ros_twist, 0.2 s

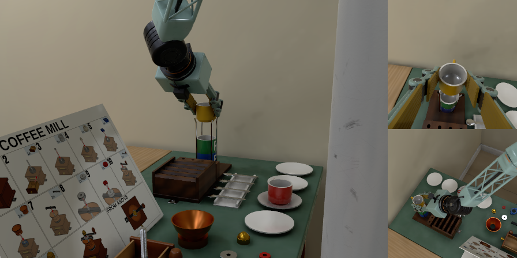R 1042 361 199, 76 -22 -61, -28 -96 0, 59. Base. Camera -204 278 454, 96 9 -25, 9 -100 -1

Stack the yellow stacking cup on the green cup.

twist: {linear: {x: 0.001, y: -0.004, z: -0.102}, angular: {x: 0.00, y: 0.00, z: 0.00}}
gripper: {position: 0.051}
cmd_vel: {linear: {x: 0.000, y: 0.000}, angular: {z: 0.00}}
